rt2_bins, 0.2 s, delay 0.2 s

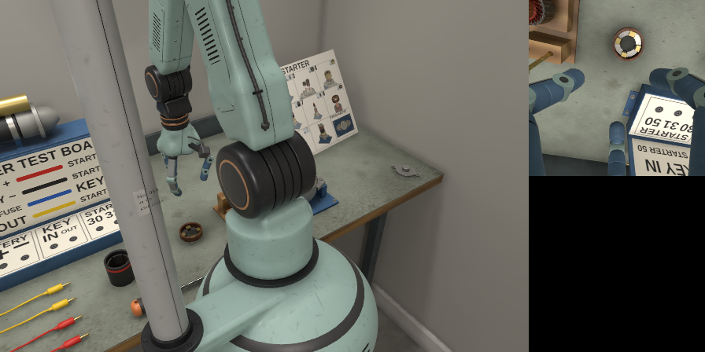R 315 9 161, 0 -1 -100, 29 96 -1, 71, tips 0 -44 146, 38 22 146, -38 22 147. Base. Camera -446 292 744, 67 -45 -59, -56 -83 -1

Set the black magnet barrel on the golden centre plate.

0 119 164 120 128 129 137 126 128 128 128 128 128 128 128 128 128 128 128 128
